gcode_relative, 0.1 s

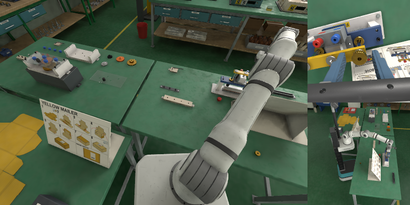R 609 -503 215, 0 -1 -100, -50 -87 1, 46. Base. Head -2 53. Camera -3 147 764, 60 -2 -80, -4 -100 0

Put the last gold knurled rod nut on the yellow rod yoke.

G91 G1 X-0.4 Y0.0 Z5.5
